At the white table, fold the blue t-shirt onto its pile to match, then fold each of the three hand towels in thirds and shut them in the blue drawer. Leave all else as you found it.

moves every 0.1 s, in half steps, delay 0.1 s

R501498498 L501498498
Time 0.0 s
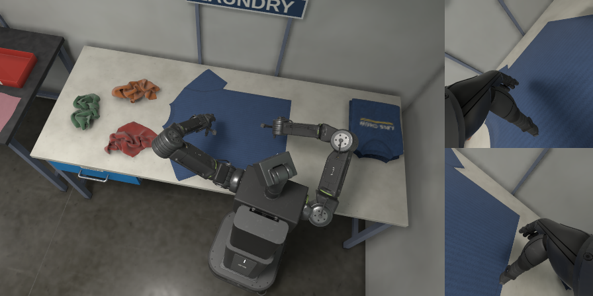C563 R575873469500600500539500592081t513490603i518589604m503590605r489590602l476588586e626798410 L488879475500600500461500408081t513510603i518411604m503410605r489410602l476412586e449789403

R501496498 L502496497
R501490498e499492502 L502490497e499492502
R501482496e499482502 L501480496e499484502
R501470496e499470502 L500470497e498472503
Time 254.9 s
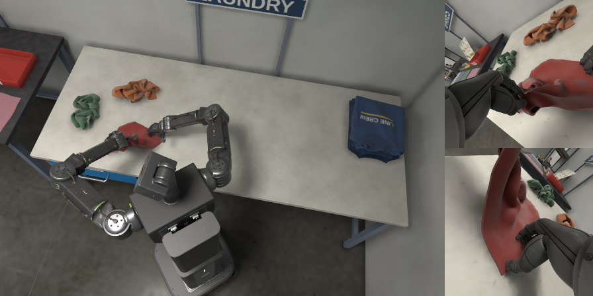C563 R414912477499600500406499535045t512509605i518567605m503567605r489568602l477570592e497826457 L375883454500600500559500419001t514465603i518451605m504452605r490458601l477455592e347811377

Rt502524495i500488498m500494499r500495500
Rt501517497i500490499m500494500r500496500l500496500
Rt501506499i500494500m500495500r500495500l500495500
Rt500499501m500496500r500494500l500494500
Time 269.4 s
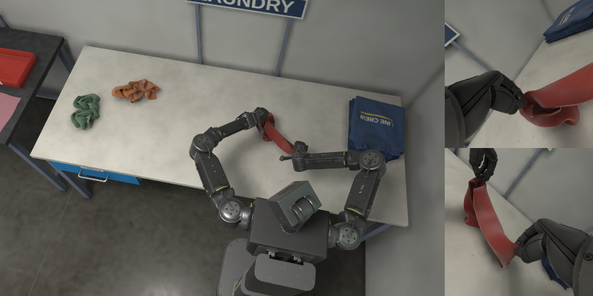C563 R593875436506598520527479594000t510537602i514549605m504550605r489543602l477545592e649799385 L556874482517596520438526426000t516464603i516451606m503454605r490458601l477457592e481814410

R431582441506500499500e411538539 L433582440500502500500
R431582441506500499500e396536535 L433582440
R431582441e376520532 L433582440500504500500
R433580443504500498500e354512526 L431580441
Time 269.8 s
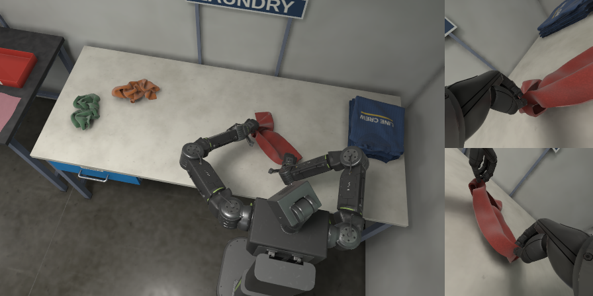C563 R582888428507597523527476593000t510537602i514549605m504550605r489543602l477545592e634804392 L545888473517596520438526426000t516464603i516451606m503454605r490458601l477457592e471822404

R436568445e364510516 L433566445
R441558449e374514506 L437554448
R443550450e391516499 L443542450
R444546451e398522493 L446538452
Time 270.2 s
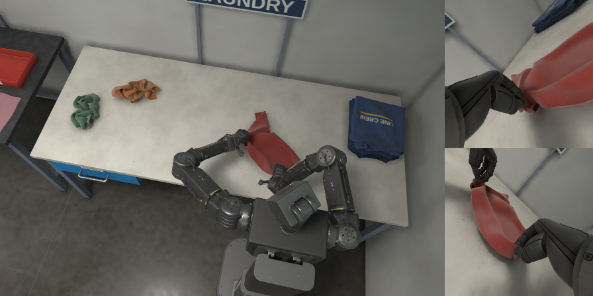C563 R572900419507597525527474593000t510537602i514549605m504550605r489543602l477545592e613806395 L535899464517596520437526427000t516464603i516451606m503454605r490458601l477457592e462829396

R444546451e401524489 L446536452
R448542456e418530486 L447534453e476514472
R463530470499498502500e447524488 L462524464e476506472
Le490502487
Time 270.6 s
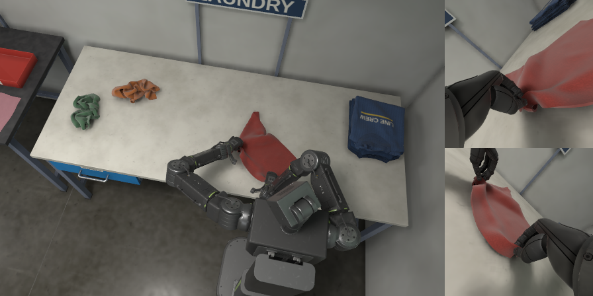C563 R563907412507597525527474593000t510537602i514549605m504550605r489543602l477545592e597810393 L526905457517596520437526427000t516464603i516451606m503454605r490458601l477457592e456831389

hold
R502500497500500500500
hold
R500498497
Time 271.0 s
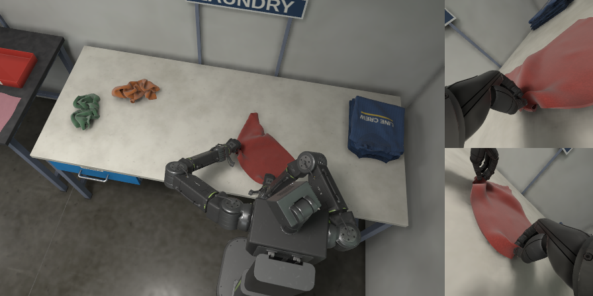C563 R562908411507597524526475593000t510537602i514549605m504550605r489543602l477545592e594811392 L524906455517597520437526427000t516464603i516451606m503454605r490458601l477457592e454831387

hold
hold
hold
L504498498
hold
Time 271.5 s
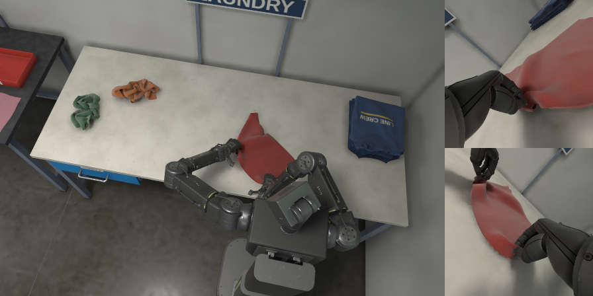C563 R561908411507597524526475593000t510537602i514549605m504550605r489543602l477545592e594812392 L524906455517597520437526427000t516464603i516451606m503454605r490458601l477457592e454831387

hold
hold
R502500497502494501500 Lt499482492
R501500496503488500500t505515493i503487495m500494497r500502500l500502500 Lt499488495i501510496m500503498r500498501l500498500
R502498494501484498500t503498500i503498499m500502499r500508500l499506500e515502504 L501494498t497502500i501500499m500496500r500491501l500491501
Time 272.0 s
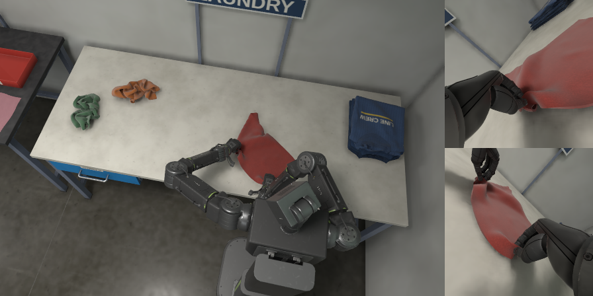C563 R561908411506597525525475593000t510537602i514549605m504550605r489543602l477545592e594812392 L525906455517597520437526427000t516464603i516450606m503454605r490458601l477457592e454831387

R500494493501484498500t502481502i502511500m500511500r500517501l499514501 L501490498t496517501i501489500m500487500r500484501l500483500
R500490493500486500500t501473502i500519500m500517500r500519500l500521501e524502505 L501488498t496525501i500482500m500482500r500481501l500479500
R501488496500486500500t501474501i500520500m500516501l500518500 L502488497t498524500i500482500m500485500l500486500
R501488496500488500500t500487500i500510500m500509500r500510499l501511499 L502490497t500513500i500490500m500489500r500489500l501489500
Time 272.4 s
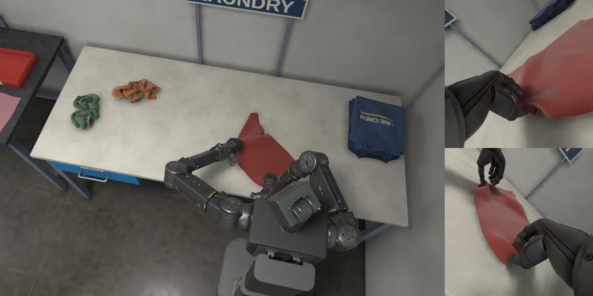C563 R561907410505597526517474595034t512517605i517563606m504563605r489561603l476563593e596811393 L525904456517596520437526427032t513483604i518437606m503438605r490440602l476437592e454831387

R502486497500490500500t500497500l501505499e519492504 L502488497t500504500i500497500m500495500r500493500
R507474498499488502500i500499500e534488508 L501476496
R513462500499486502500e554480508 L499464492e496486502
R516452499496484502500e567472507 L501452488
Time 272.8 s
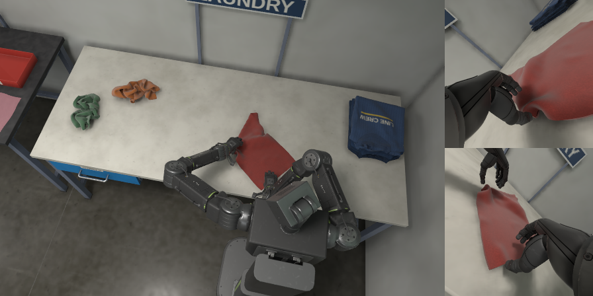C563 R561904410503597525510475596047t513510605i517569605m504569605r489569602l477570592e601809394 L525901455517597520437526427046t512490604i518431606m503431605r490431602l477429592e453828387

R519448502497484500500e571472505 L500448487
R517446500496484502500e573472502 L500446487
R519448504497482500500e580474500 L501448486
R528460516496476499500e591478495 L507462478496494502500
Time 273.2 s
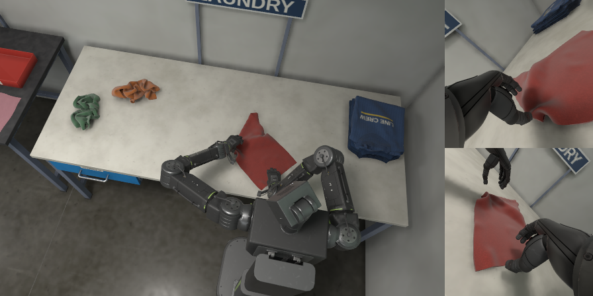C563 R564897410501597524502476597046t513510605i517569605m504569605r489569602l477571592e610806395 L524894454517597520437526427046t512490604i518431606m503431605r490431602l477429592e451825386

R537472528496468499500e600480490 L513476470495486504500
R542480537496462499500e606476485 L520486463492478504500
R547484540494460501500e587464480 L523490460492476504500
R547484540494458498500e571452478 L523490460494474505500
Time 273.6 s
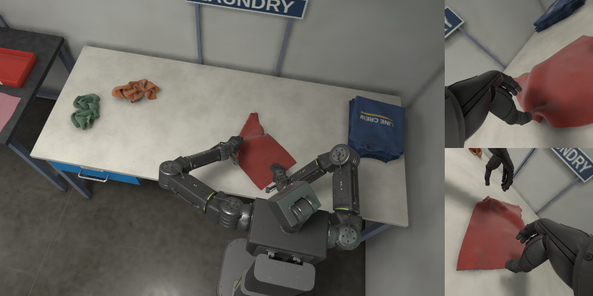C563 R569892415498598521485479597046t513510605i517569605m504569605r489569602l477571592e624802394 L526890449514597518442523422046t512490604i518431606m503431605r490431602l477429592e449824384

R547486540494458498500e561452475 L523490460494474505500
R546484542494458498500e559458474 L523492460494474505500
R546486542493460500500e558464473 L523492460492476504500
R549484541493460500500e552470474 L523492460492476504500
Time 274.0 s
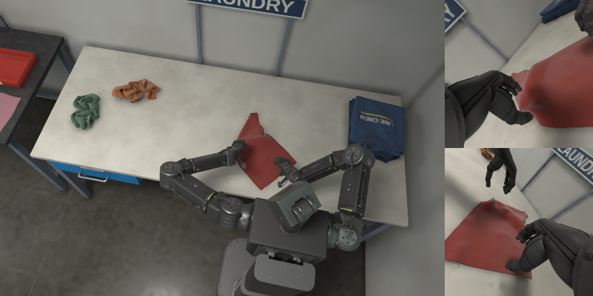C563 R576890422494598516463483591046t513510605i517569605m504569605r489569602l477571592e635795390 L529889443509598516454518413046t512490604i518431606m503431605r490431602l477429592e450826384

R549486541494458498500 L524492458492476504500
R544494541495456496500 L533498452492478504500
R538504539495456494500 L544504448492482504500
R537510538493456492500 L552510444492484504500
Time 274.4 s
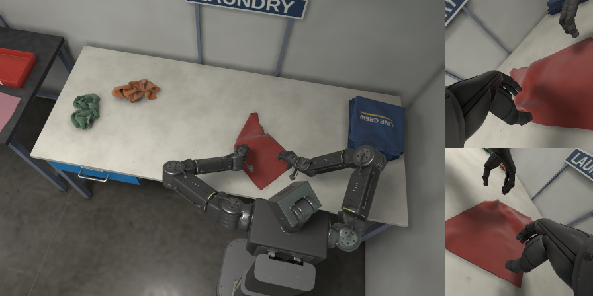C563 R583889428492599511442486581046t513510605i517569605m504569605r489569602l477571592e643791386 L533888437505599513465514407046t512490604i518431606m503431605r490431602l477429592e452828386

R535512536493454492500 L556510442490484503500
R534512538493454492500 L557510440490484503500
R534514538493454492500 L555512439489484504500
R534514538493454492500 L558510439489486504500e565520546
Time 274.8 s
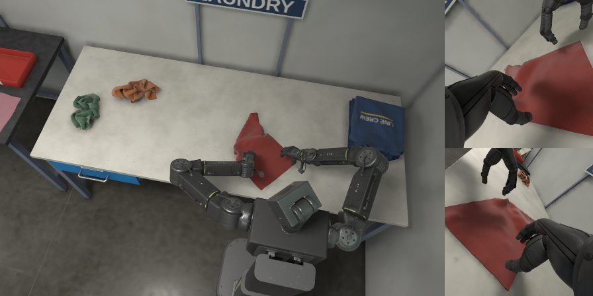C563 R588891435495600506423492564046t513510605i517569605m504569605r489569602l477571592e647793386 L542890428503600508473508404046t512490604i518431606m503431605r490431602l477429592e459834391

R535514536494454491500 L562512437489486502500e589458581
R532514537496454492500 L559512437490486503500e616396609
R532514534496456492500e496556509 L552510444492486504500e633368609
R525510524496470495500 L528506463e605394573
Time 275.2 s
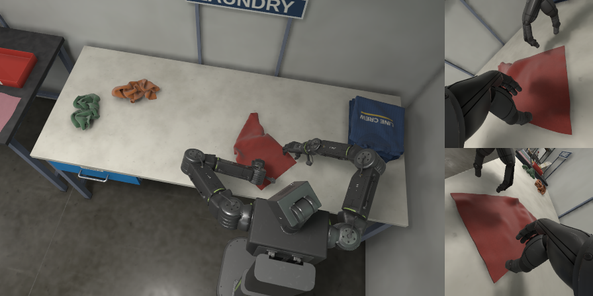C563 R593893441498600502409498542046t513510605i517569605m504569605r489569602l477571592e647799386 L552893417502600502481503402046t512490604i518431606m503431605r490431602l477429592e472831402

L512502481496494505500e562438537
R506500502498494499500 Le526468515
hold
R497498498
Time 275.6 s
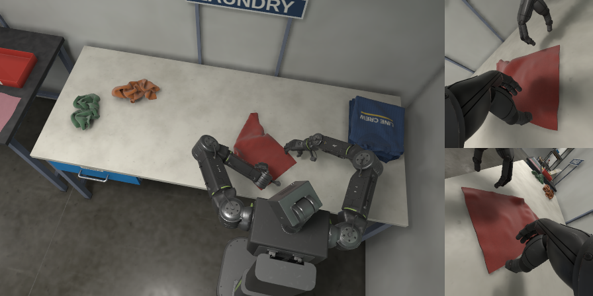C563 R596894443500600500405500533046t513510605i517569605m504569605r489569602l477571592e647805387 L555893414500600501484501401046t512490604i518431606m503431605r490431602l477429592e485818411

hold
hold
hold
hold
hold
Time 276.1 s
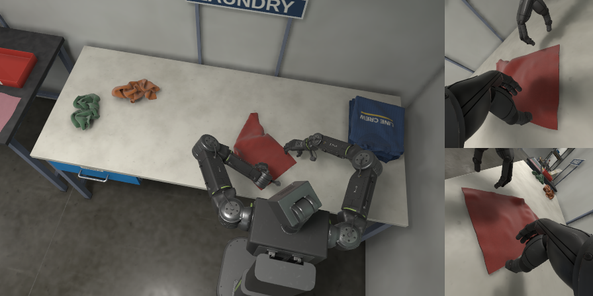C563 R596894443500600500405500532046t513510605i517569605m504569605r489569602l477571592e647805387 L555893414500600500484500401046t512490604i518431606m503431605r490431602l477429592e485818412

hold
R500516497500496500500 L501518496500496500500
R498534496500492500500e499546502 L503538492500492500500e525516506
R496550495500490500500 L504554491500488500500e541522508
R496554495502488501500 L507560490500488500500e548524509
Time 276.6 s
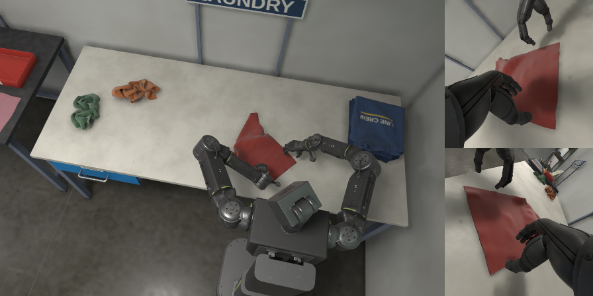C563 R595897443500600500405500530046t513510605i517569605m504569605r489569602l477571592e646807387 L555897414500600500486500401046t512490604i518431606m503431605r490431602l477429592e486819412

R496556495502488501500 L507562490500488500500e547526507
R495554494503488500500 L506560489500488500500e548526506
R495544494 L504548491
R496532495 L502534494
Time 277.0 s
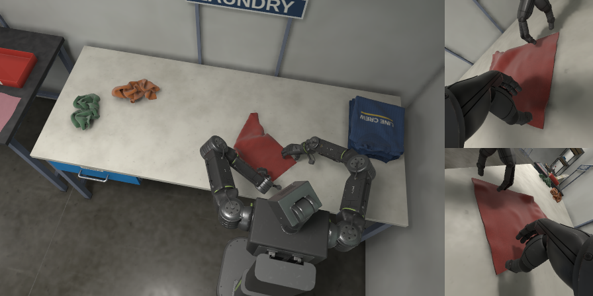C563 R595906443500600500403500524046t513510605i517569605m504569605r489569602l477571592e645816388 L556907413500600500493500400046t512490604i518431606m503431605r490431602l477429592e494823413

R500524497500498500500 L501524496
R500520497 L500520497
R498518499 L500518497
R500516497 L500516500
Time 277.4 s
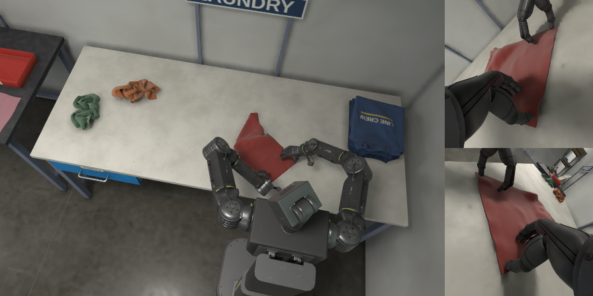C563 R594911443500600500403500522046t513510605i517569605m504569605r489569602l477571592e644821388 L556911412500600500494500400046t512490604i518431606m503431605r490431602l477429592e496826413

hold
R501508498
hold
Ri501500500
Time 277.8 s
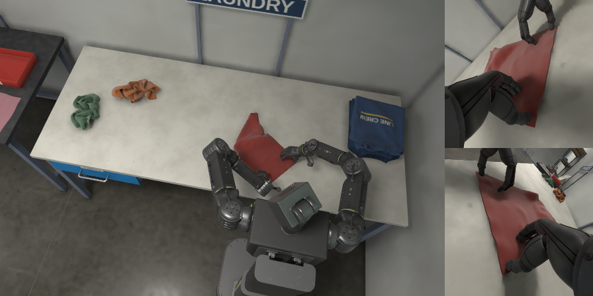C563 R594912442500600500403500522046t512510604i517568605m503568605r489569602l477571592e643822388 L556912412500600500494500400046t512490604i517431605m503432605r490431602l477429592e497827413

hold
Li501500500
Rt501505500i500498500m500499500r500496500l500495500 Lt501494500i500502500m500501501r500504500l500504500
R498508499t501516498i500492499m500496500r500494500l500494500 Lt501484498i500507499m500503500r500505500l500506500
Rt502527494i500486498m500493499 L500510500t502475495i500513498m500506499r500505500
Rt502526494i500485498m500492499r500496500l500496500 Lt502477495i500513498m501507499r500504500l500504499
Rt501514496m500493499r500494500l500494500 L498508499i500511499m500507500r500505500l500505500
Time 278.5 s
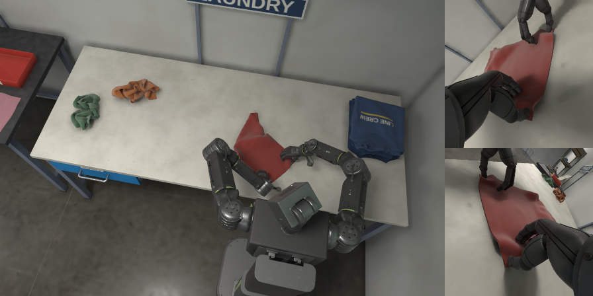C563 R594912443500600500403500522028t513523603i518563605m504564604r489564602l477565592e643823388 L557912413500600501494501400029t513477603i517437605m503434604r490436602l477435592e497827413

Rt500500501i499493499m500495500r500493500l500493500 Lt500499501i500507500r500506500l500506500
R502506497t499495503i499495500m500498501r500496500l500496500 L498506496t499504502i500505500r500504500l500503500
R501506498t499489503i500500501m500501501r500501500l500501500 Lt499510503i500502500m500500501r500499500l500499500
Rt499485503i500504501m500504501r500505500l500505500 L498508499t499515503i500498500m500498501r500496500l500495500
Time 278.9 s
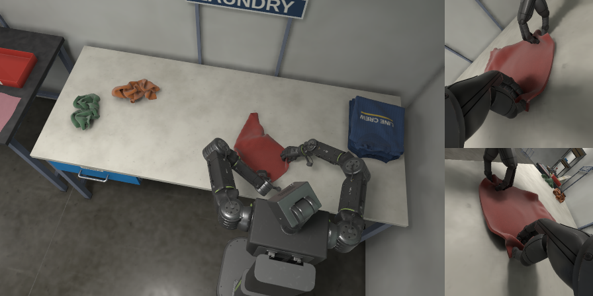C563 R593912443499600500402499522011t514534601i518557604m504558604r489557602l477558592e643823388 L557912413500600501494501400014t514467601i518441605m503440604r490442602l477441592e497827413

Rt499485503i500505501m500505501r500506500l500506500 Lt499515503i500497501m500497501r500495500
Rt499487502i500506501m499505501 L498508499t499513502i500497501m500497501l500497500
Rt500489502m499505502 Lt500511502i499497501m500496502
Rt500491501i500505500 Lt500509501
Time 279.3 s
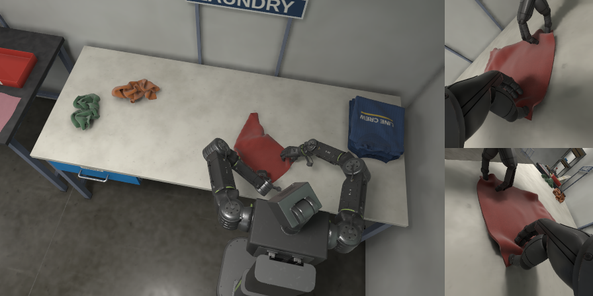C563 R594912443499600500403499522028t512520604i518560605m504561604r489563602l477564592e643823388 L557912413500600501494501400028t512480604i518439605m503439604r490437602l477436592e497827413

Rt500492500m500503501 Lt500508501i500496501m501496501
Rt500502500i500499500m501500500r500495500l500496500 Lt500501500i500500501m500500501r500502500l500502500
R500508500t501512498i500494499m500498499r500494500l500494500 Lt501495500i500502500m500501500r500505500l500503500
Rt502523495i500489498m500495499 L497510500t501485497i500507498m500503499r500507500l500506500
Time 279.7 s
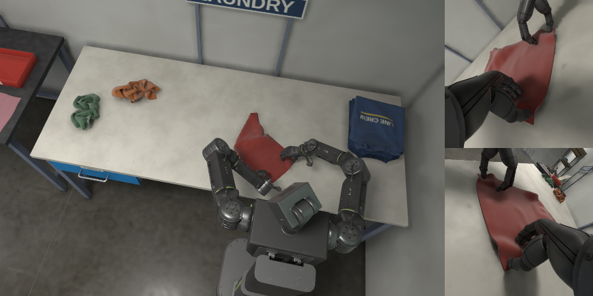C563 R594912443500600500403500522035t512515604i518563605m503562605r489562602l477564592e642823388 L557911413500600500494500400033t512485605i517439606m503438605r490437602l477436592e496827413

R497508500t503530490i499484497m500492499 L499510502t502475493i500512497m500506498l500505500
R498506499i499486497m500494499r500498500l500498500 Lt503472490i500515496m500508498r500503500l500504500
Rt501509497m500495500r500497500l500497500 Lt502482493r500503500l500503500
Rt500504499r500496500l500496500 Li499513497m500506500r500503500l500504500
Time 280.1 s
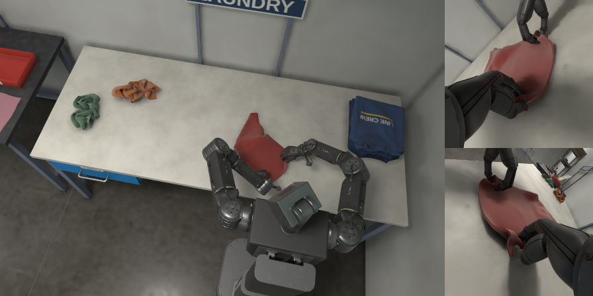C563 R593912443499600500402499522003t514539598i518555604m504556603r489557602l477558592e642823388 L557912414500600501494501400006t514462599i518444604m503444603r490444602l477442592e496827413

R503506500t500501501i500493499r500496500l500496500 L498506496t500496499i499510498m500504500r500504500l500504500
R501506498t500503499i500491498m500496499r500496500l500497500 L497506498t501493498i499512497m500506499r500504500l500504500
R500506500t500503499l500498500 L497508498t501495499i499511497l500503500
Rt501510495i499487496m500494498l500498500 L498508499t501491496i499514496m501507498r500503500l500503500
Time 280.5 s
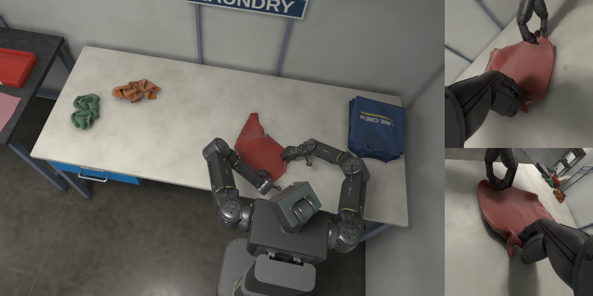C563 R593912443499600500402499522003t514539600i518554604m503554604r489552602l477553592e642823388 L557912414500600501494501400002t514461599i518446605m503446604r490449602l477447592e496827413

R500506500t501512495i499486496 L497508500t501492496i499513496
R498506499t501513494m500494498r500499500 Lt501488494i499515495m501507498r500502500l500502500
Ri500486495m500493498r500498500l500499500 L497508500t502487494i499515495m500507498
Rt502514493i500485495l500498500 Li499515495m500507498r500501500
R497506500 L497508500t502486493i499516494m500508497r500502500l500501500
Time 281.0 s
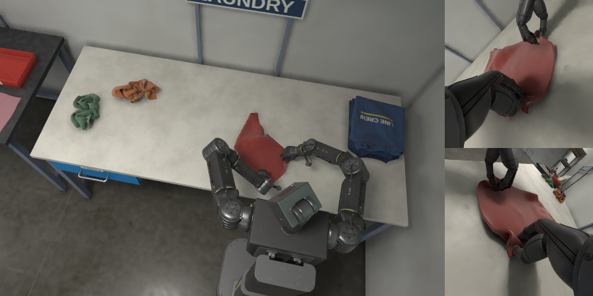C563 R592912443499600500402499522001t514539600i518553605m503553604r489550602l477551592e642823388 L557912414500600501494501400001t514461600i518447605m503448604r490452602l477450592e496826413

Rm501493498 L499508502t502485493
Rm501492498r500498500 Li498516494l500501500
Rt501515493
Rm500492497l500499500 Ll500501500
Rt501516492i498485494 Lm501508497r500501500
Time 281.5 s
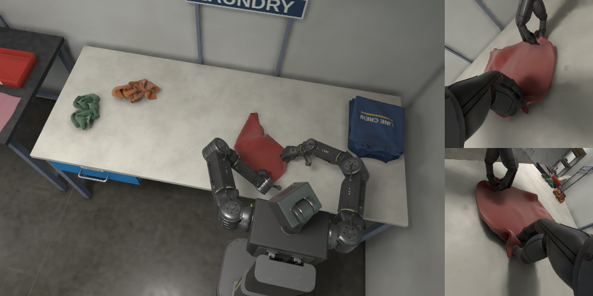C563 R592912443499600500403499522001t515539600i519552605m504553605r489548602l477550592e641823388 L557912415500600501494501400001t514461600i518448605m503449604r490453602l477452592e496826413

Lt502484492
Li499517494
hold
R500506500 L497506500l500501500
R500494500504500498500 L496496502499498502500m500508497r500501500e502494501
R499482502510500497500 L495484504e498482503
R496470502514498495500 L494472505t502483492i498517493m500509497e496472505
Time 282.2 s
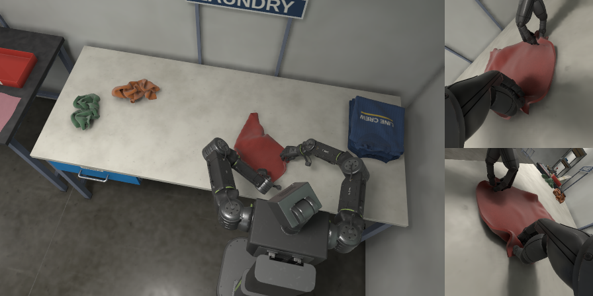C563 R592911443500600501402499522001t514539600i517552605m503553605r489548602l477549592e641823388 L557911415500600500495500400000t514461600i518448606m503449605r490454603l477453592e496826413

R496460502516498495500t502516492r500499500 L494460505500498500500i498518493l500501500e488470503
R494456498516498495500 L493456502t502483491r500501500e486470502
R496452499518500496500m500491496l500499500 L495454504500498500500t503482491i501519493m501509496e483468502
R495444504521504496500i500484494 L492446511l500501500e479458502
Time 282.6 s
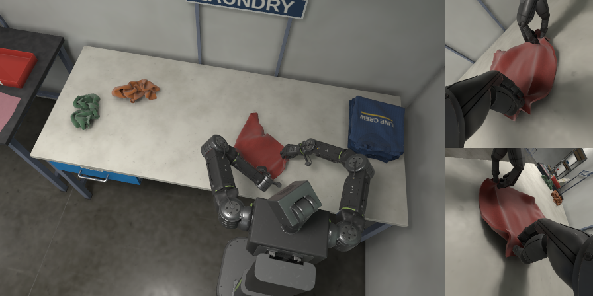C563 R591906444502599510402500521001t514539600i517552605m503553605r489548603l477549592e644816388 L556906416500600500496500400000t513461601i516447606m503450605r490455603l477454592e495822414

R494434508523510492500 L489434522500500500500
R493424510526514492500 L485424526i497520492r500501500
R491422508527518490500r501499499 L484422528500502500500t501481490m501510496l500501500
R492430507523516492500 L486432522
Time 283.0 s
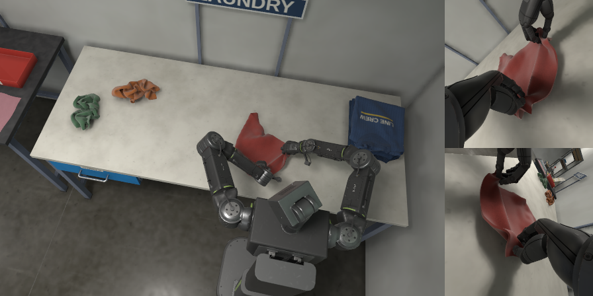C563 R590895446507597522403501526001t513539600i517552605m502553605r489548603l477548592e644805388 L554895420500600500496500400000t513461601i516447606m503450605r490456603l477455592e490815413

R495444506520514493500 L488444519500502500500e473452492
R495452506516510495500t503517492r500499500 L491454516500502500500r500501500
R495456506516510495500e478454496 L491456516
R495446506518512493500e480452493 L490446517502502501500
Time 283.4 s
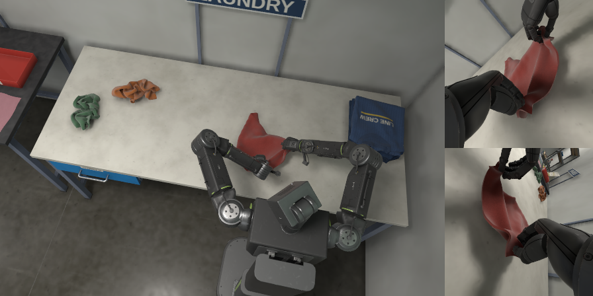C563 R589886448512594533406500533001t513539601i517552605m502553605r490548602l477548592e640791388 L552886423500600500495500400000t512462601i513448606m503451606r490457603l477455592e485807412

R497434508522516491500t503517491m501490496e484446488 L489432522502504501500
R501414498516522492500i500483494r500498500e487430478 L490412523500510500500
R507398488508530496500e490416467 L493396522500518500500
R514388478501534498500l500499500e488406456 L496386519500524500500
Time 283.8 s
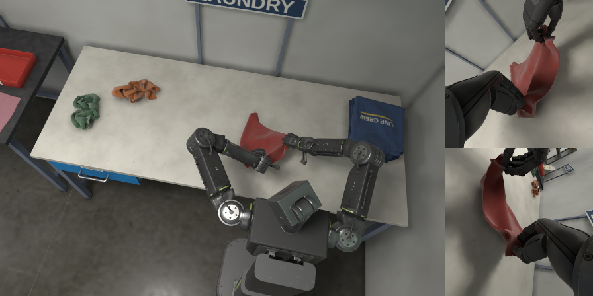C563 R589875449519590541409500542001t514539601i518552605m503554606r489547603l477548592e637782386 L550875427500600500491500400000t513462602i513448606m503451606r490457603l477455592e481800410

R516384475499536502500e485402449 L498382519500526500500
R518384473496536502500e480402443 L500382520500526500500
R516382475496536502500t502518490e477404438 L500382520500526500500
R516382475496538502500m501489496e470408433 L500382520500528500500
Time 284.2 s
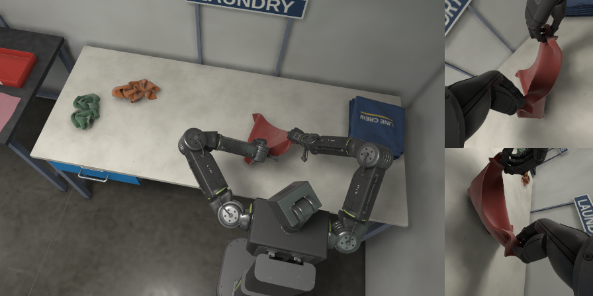C563 R592854445527590535421500561001t514539601i519551606m503553606r489547603l477547592e636763375 L549854431500600500476500403000t513462602i513448606m503451606r490457603l477455592e471787402

R516382472496536502500e471414428 L501382518500528500500
R520388470493536510500i498483493r500498499e488430429 L509388514500526500500
R523394470490534517500e525454434 L517394510500526500500
R527400468486532525500t503519490l500499500e566484442 L524402508502526501500
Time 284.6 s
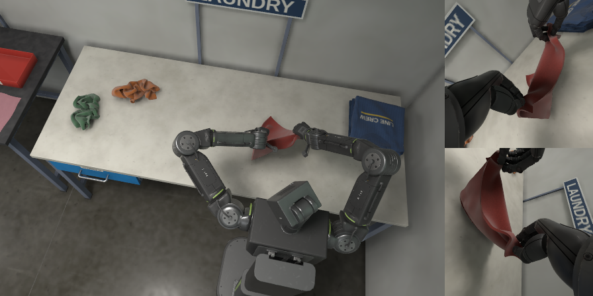C563 R595838441530591528432500574001t513538601i519551605m503553606r489546603l477547592e634753367 L550839433500600500463500407000t513462602i513448606m503451606r490457603l477455592e468781397

R530404467484530528500e594510451 L528404509502526501500
R531406466483528530500e607528457 L530404507500526500500
R531406466481528528500e602538464 L530404507500524500500
R531404466481530528500e591542468 L527404508500524500500
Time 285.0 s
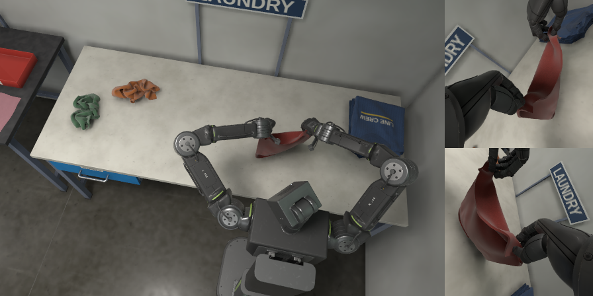C563 R599823436520597516446497584001t513538601i519551605m503553606r489546602l477546592e646752358 L554823435499600500450500413000t513461602i513448606m503451606r490457603l477455592e469776395

R531402466482530527500e571534468 L527404508501524498500
R531402466484530528500e554520465 L527406508501526498500
R530408467485528526500e536508465 L525410506500524500500
R521434476488522519500 L518434503500518500500
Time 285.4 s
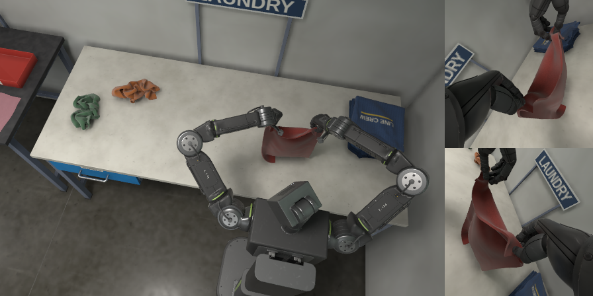C563 R603808431507600504460499592001t513538601i519550605m503553606r489546602l477546592e658757352 L558808437500600500439500421000t514461602i513448606m503451606r490457603l477455592e472772394

R512462487
R505486494496506505500
hold
R498498499
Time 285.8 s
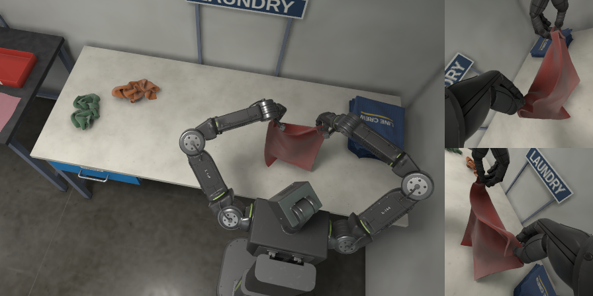C563 R605802428500600500467500594001t513538602i519550605m503553606r489546602l477546592e661757348 L560802437500600500434500425000t514461602i513448606m503452606r490457603l477455592e474770395

L500498497
hold
hold
hold
